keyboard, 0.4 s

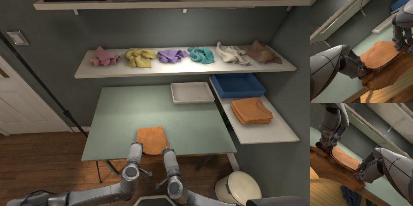R 59 796 292, -7 79 61, -10 -61 78, 2, tips 16 37 135, 26 55 136, 6 55 137, -11 52 132. L -86 786 300, 1 93 37, -2 37 -93, 0, tips 16 -39 136, 25 -55 136, 7 -55 137, -12 -53 132. Base. Camera 1632, 0 76 65, 100 0 0

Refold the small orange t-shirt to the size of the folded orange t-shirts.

R> r7 w1 x2 thumb 1 14 -4 index -1 -5 -2 middle 0 -3 -1 L> r6 w1 thumb 1 -12 -4 index -1 6 -3 middle 0 3 -2
